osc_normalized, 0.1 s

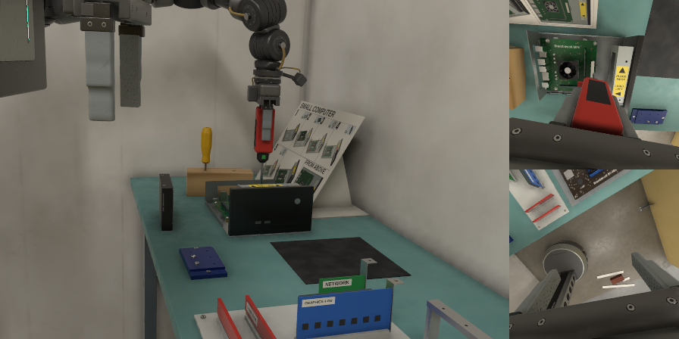R 425 -468 361, 0 0 -100, 0 -100 0, 110. L 608 278 222, -1 -1 -100, 9 -100 0, 42. Base. Camera 539 -981 411, 4 98 -21, 100 -3 4

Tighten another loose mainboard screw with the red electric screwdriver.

[0.000, 0.000, 0.000, 0.000, 0.000, 0.000, -1.00, 0.103, 0.030, -0.032, -0.004, -0.006, -0.089, 0.42, 0.000, 0.000, 0.000]
